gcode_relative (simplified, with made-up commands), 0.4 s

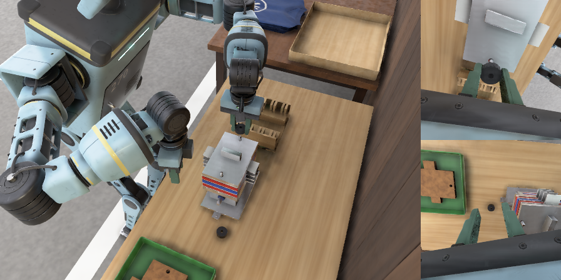R 422 -285 272, 0 -1 -100, -28 96 0, 37. L 506 -44 221, 0 0 -100, -100 -5 0, 30. Base. Camera 714 -720 1005, -27 59 -77, 92 39 -2

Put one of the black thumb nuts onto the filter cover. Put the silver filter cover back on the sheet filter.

T2 G91 G1 X0.0 Y-0.2 Z-5.5 A0.0 B0.0 C0.0 S12.1
